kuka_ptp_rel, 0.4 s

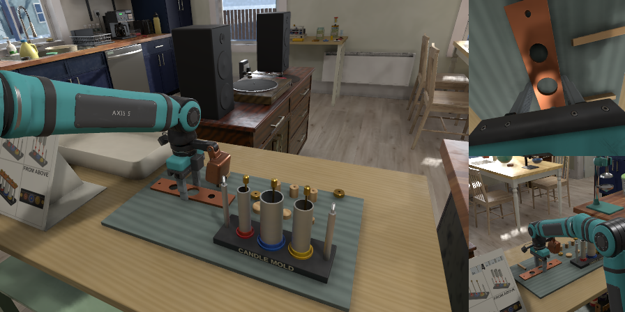R joints 11 7 103 0 69 84, 701 -128 26, 0 0 -100, 100 -9 0, 55. Camera 120 -495 489, 82 32 -48, 34 -94 -5

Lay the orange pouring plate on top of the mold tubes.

PTP_REL {A1 -0.11, A2 -0.66, A3 -2.01, A4 -0.48, A5 2.87, A6 -7.70}
GRIP(44.2)
